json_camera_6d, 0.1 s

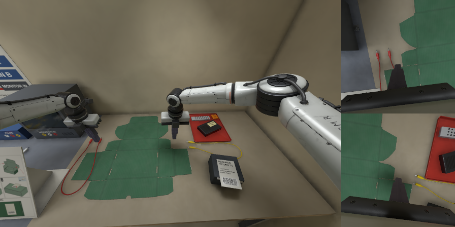R 20 127 631, -1 74 68, 100 -3 4, 0. L -398 140 615, 0 74 67, 100 -3 4, 0. Base. Camera 575, 0 -78 -62
{"right": {"position": [0.020, 0.127, 0.631], "rotation": [-0.049, -0.675, 0.737, 0.999, -0.029, 0.041], "gripper": 0.000}, "left": {"position": [-0.398, 0.140, 0.615], "rotation": [-0.049, -0.672, 0.739, 0.999, -0.032, 0.036], "gripper": 0.000}, "base": [0.000, 0.000, 0.000]}

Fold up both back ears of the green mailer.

{"right": {"position": [0.020, 0.136, 0.640], "rotation": [-0.050, -0.674, 0.737, 0.999, -0.029, 0.041], "gripper": 0.000}, "left": {"position": [-0.398, 0.149, 0.624], "rotation": [-0.049, -0.673, 0.738, 0.999, -0.032, 0.037], "gripper": 0.000}, "base": [0.000, 0.000, 0.000]}
